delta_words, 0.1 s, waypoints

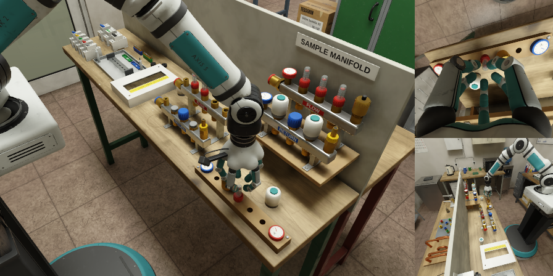R 73 659 550, 0 100 0, 51 0 86, 32, tips 0 -24 147, 22 -8 146, 14 19 147, -14 20 147, -23 -7 147. Base. Camera 768, -1 68 74, 100 2 0

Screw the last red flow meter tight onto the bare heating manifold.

R down 1 away 1 close 4t500503500i498501500m498498500r502497500l503501500 B500500500
